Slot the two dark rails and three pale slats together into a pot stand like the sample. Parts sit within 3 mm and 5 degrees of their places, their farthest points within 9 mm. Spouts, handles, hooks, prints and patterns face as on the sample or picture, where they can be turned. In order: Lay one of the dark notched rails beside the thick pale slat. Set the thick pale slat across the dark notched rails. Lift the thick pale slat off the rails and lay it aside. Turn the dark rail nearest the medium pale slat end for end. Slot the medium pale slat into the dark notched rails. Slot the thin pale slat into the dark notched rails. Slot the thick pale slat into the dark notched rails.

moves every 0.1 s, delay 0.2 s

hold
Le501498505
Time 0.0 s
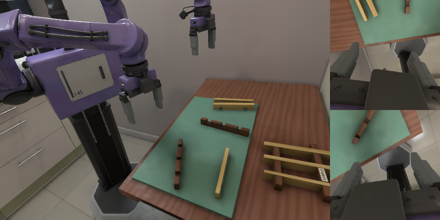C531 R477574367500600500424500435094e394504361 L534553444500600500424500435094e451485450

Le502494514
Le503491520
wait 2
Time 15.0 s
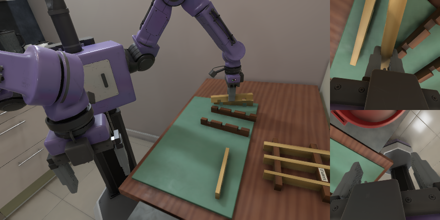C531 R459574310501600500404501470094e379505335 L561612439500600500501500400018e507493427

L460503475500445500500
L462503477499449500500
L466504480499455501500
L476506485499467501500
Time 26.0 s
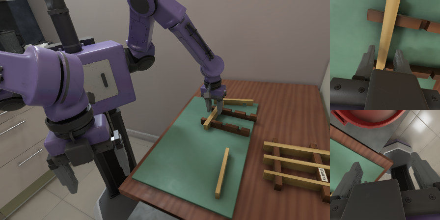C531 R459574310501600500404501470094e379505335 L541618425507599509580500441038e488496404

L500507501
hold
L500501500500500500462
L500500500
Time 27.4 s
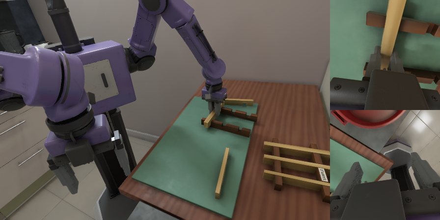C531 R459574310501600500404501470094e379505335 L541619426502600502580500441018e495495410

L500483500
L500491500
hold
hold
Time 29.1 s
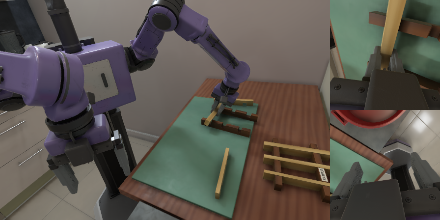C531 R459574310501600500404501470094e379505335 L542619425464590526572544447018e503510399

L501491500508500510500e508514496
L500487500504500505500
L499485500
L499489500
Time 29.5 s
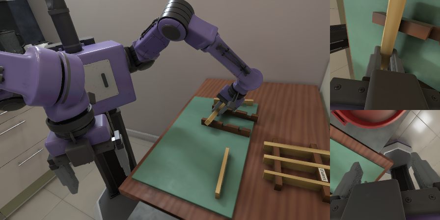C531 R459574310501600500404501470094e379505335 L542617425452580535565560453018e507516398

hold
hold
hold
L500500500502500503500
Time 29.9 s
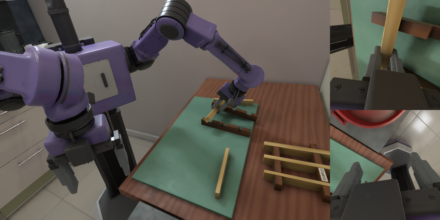C531 R459574310501600500404501470094e379505335 L542614425452580536564560452018e506515398

L500501499505500506500
L500503500508500510500
L501504500509500513500
L501504500510500515500
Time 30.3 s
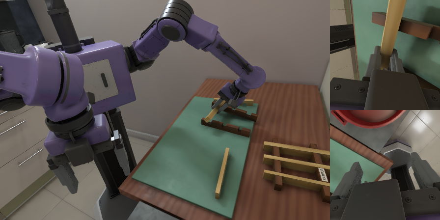C531 R459574310501600500404501470094e379505335 L542614425448576539561565455018e508517398

L501503499511500516500
L500502499511500516500
L500501500511500515500
L500500500510500513500
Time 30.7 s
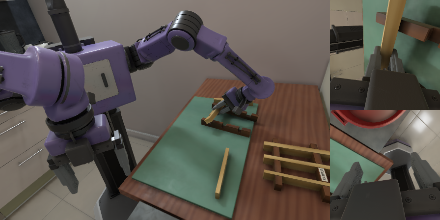C531 R459574310501600500404501470094e379505335 L542616425436560547549580464018e515526399

L500500500508500511500
L500499500505500507500
hold
hold
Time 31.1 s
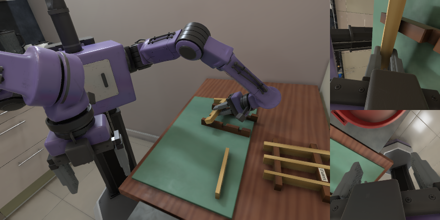C531 R459574310501600500404501470094e379505335 L543616425429548552538588472018e519533400

hold
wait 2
L500500500502500503500
L500500500504500506500
L500500500506500509500
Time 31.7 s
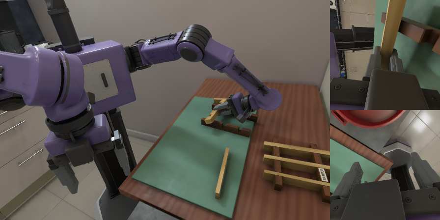C531 R459574310501600500404501470094e379505335 L543616425429546553537589473018e520534400

L500500500508500511500
L500499500509500512500
L500498500509500512500
L500498500508499511500
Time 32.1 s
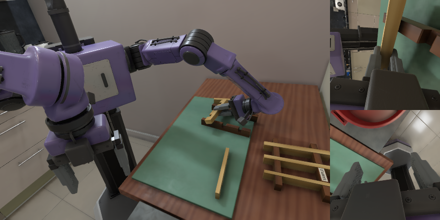C531 R459574310501600500404501470094e379505335 L543616424425537555529593478018e522539402

L500498501507500510500
hold
hold
hold
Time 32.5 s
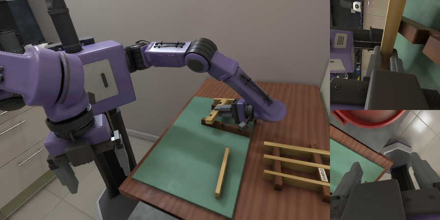C531 R459574310501600500404501470094e379505335 L543615424421520558516598488018e526547405

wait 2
L500500500
hold
L499500500498500497500
L499500500496500493500
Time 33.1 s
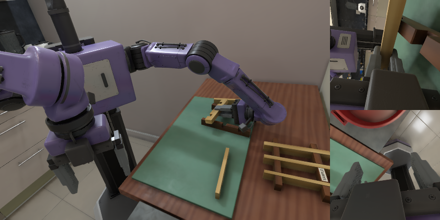C531 R459574310501600500404501470094e379505335 L543615425421518558515598489018e526548406

L499500500492500488500
L500500500489500484500
L500501501486500481500
L500501501486500480500
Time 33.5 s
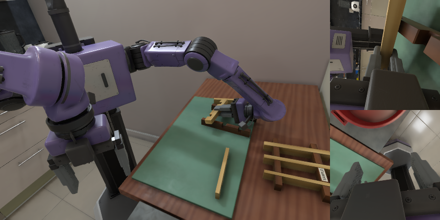C531 R459574310500600500404501470094e379505335 L542615424423530556524595482018e524542403

L500500501486500479500e477460489
L500500501486501479500
L499500501486501479500
L499500501486501480500
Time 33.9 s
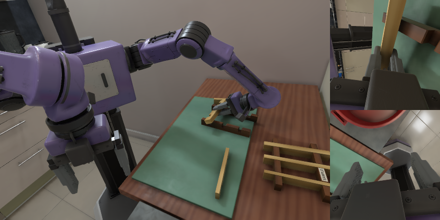C531 R459574310500600500404501470094e379505335 L542616425431552550542585469018e519532401

L498500501485500480500
L499500501485500480500
L498500501486500479500
L498500502486500480500
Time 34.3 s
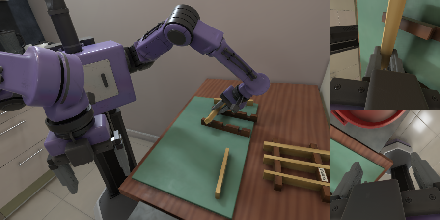C531 R459574310500600501404501470094e379505335 L542616425448576538561565455018e509517399

L498500502486500480500
L498500502486500480500
L498500501486500480500
L498500502486500479500e479472514
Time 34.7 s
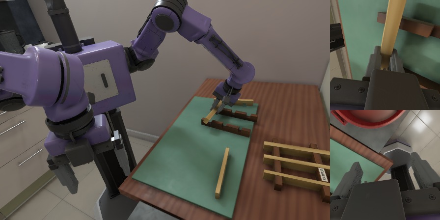C531 R459574310501600501404501470094e379505335 L541616426467591525573541446018e501507401

L498500501486500479500
L498499502486500480500
L499499502488500483500
L499499502491500487500
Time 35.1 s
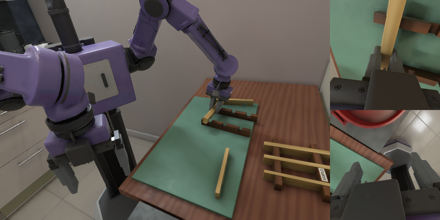C531 R459574310501600501404501470094e379505335 L541617426486598511579518441018e496500405

L499500501495500492500
hold
hold
hold
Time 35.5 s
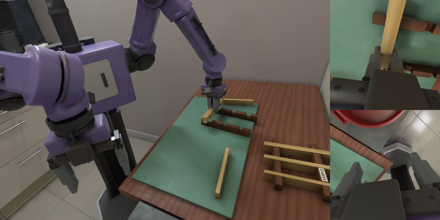C531 R459574311501600500404501470094e379505335 L540616427500600501580501440018e494493413

hold
hold
L500493500
L500487498
L498481488
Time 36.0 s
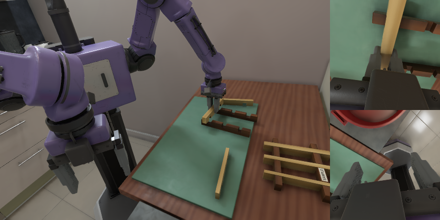C531 R459574310501600500404501470094e379505335 L540616426500600500580500440018e494492414

L496481474
L494487454
L492494439
L487501431
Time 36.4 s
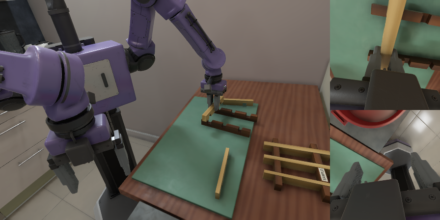C531 R459574311501600500404501470094e379505335 L539611420500600501580500441018e486491411

L481504428e477508482
L473505430e482503492
L466505434e487498499
L464507441e494497502
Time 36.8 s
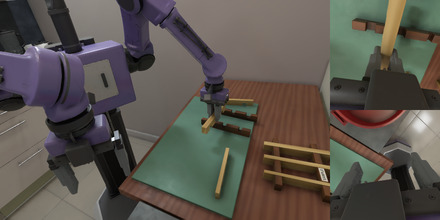C531 R459574310500600501404501470094e379505335 L534611397500600501580501440018e478494404

L466512449e502499501
L476520465
L486526480
L495528492
